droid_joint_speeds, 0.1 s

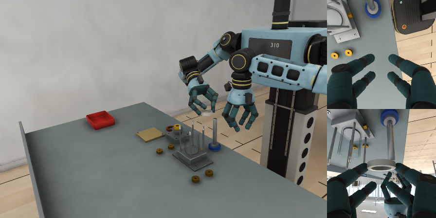R joints 30 44 -34 127 -105 66 72, 422 -30 174, 21 76 -62, -96 27 0, 43, tips 19 -29 131, 19 29 131, -19 17 128, -19 -17 128. L joints 79 41 -76 115 -94 100 -123, 413 120 157, 0 0 -100, -96 27 0, 23, tips 18 19 131, 19 -19 131, -19 -19 131, -19 19 131. Torso joints 714. Base. Camera 1025 622 530, -49 -79 -37, -83 55 -6

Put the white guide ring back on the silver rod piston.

[0.03, -0.16, -0.17, 0.04, -0.25, 0.01, 0.18, 0.75, 0.000, -0.018, 0.009, 0.000, 0.036, 0.014, 0.000, 0.032, 0.011, 0.000, -0.032, 0.011, 0.00, 0.00, 0.00, 0.00, 0.00, 0.00, 0.00, 0.79, 0.000, 0.000, 0.000, 0.000, 0.000, 0.000, 0.000, 0.000, 0.000, 0.000, 0.000, 0.000, 0.000, 0.000, 0.000, 0.00]
